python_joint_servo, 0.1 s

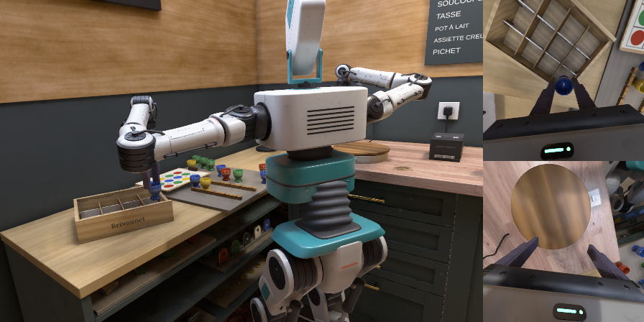R joints 155 79 -133 118 -71 104 -143, 338 -384 213, 0 0 -100, 0 100 0, 128. L joints 110 109 -93 123 -87 107 65, 255 488 134, 0 0 -100, 77 -63 0, 47. Torso joints 327. Base. Camera -813 595 457, 90 -37 -25, -39 -92 -5
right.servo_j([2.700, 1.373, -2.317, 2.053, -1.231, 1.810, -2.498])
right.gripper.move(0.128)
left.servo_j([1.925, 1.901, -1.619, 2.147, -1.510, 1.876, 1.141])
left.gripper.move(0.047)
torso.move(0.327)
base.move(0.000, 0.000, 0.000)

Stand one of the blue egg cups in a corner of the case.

right.servo_j([2.702, 1.370, -2.315, 2.051, -1.228, 1.813, -2.498])
left.servo_j([1.815, 1.925, -1.617, 2.165, -1.540, 1.770, 1.128])
left.gripper.move(0.037)
torso.move(0.326)
